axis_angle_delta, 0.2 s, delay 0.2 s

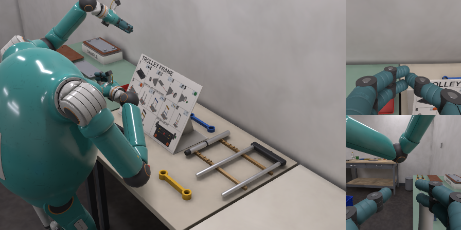R 263 164 1028, -8 100 2, 100 7 5, 35, tips 0 -26 145, 12 25 147, -12 27 147. L 542 297 1138, 77 -9 -64, -11 -99 1, 0, tips 0 11 144, 12 1 145, -12 1 145. Base. Camera -503 -1274 1823, 54 66 -52, 77 -64 -1

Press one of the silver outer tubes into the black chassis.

right position: 0.1 0.0 -1.7; rotation: -0.57 0.82 0.06 2.2; gripper: 3.4; thumb: 0.0 0.0 0.0; middle: 0.0 -0.2 0.0
left position: 0.1 0.1 0.1; rotation: -0.27 -0.96 0.03 0.1; thumb: 0.0 0.0 0.0; index: 0.0 0.0 0.0; middle: 0.0 0.0 0.0
